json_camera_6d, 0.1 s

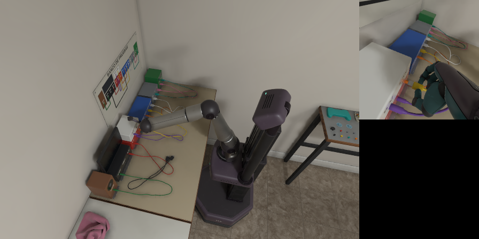R -237 61 1397, -35 56 75, 24 -72 65, 4, tips 18 33 106, 19 58 109, 7 45 62, -10 42 56, -22 42 51. Base. Camera 1220, 0 -63 -78
{"arm": {"position": [-0.237, 0.061, 1.397], "rotation": [-0.904, -0.410, -0.119, 0.243, -0.724, 0.646], "gripper": 0.004, "thumb": [0.018, 0.033, 0.106], "index": [0.019, 0.058, 0.109], "middle": [0.007, 0.045, 0.062], "ring": [-0.010, 0.042, 0.056], "little": [-0.022, 0.042, 0.051]}, "base": [0.000, 0.000, 0.000]}

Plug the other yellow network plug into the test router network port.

{"arm": {"position": [-0.248, 0.060, 1.400], "rotation": [-0.910, -0.402, -0.105, 0.252, -0.734, 0.631], "gripper": 0.000, "thumb": [0.018, 0.041, 0.103], "index": [0.020, 0.050, 0.104], "middle": [0.007, 0.045, 0.063], "ring": [-0.010, 0.042, 0.056], "little": [-0.021, 0.041, 0.052]}, "base": [0.000, 0.000, 0.000]}
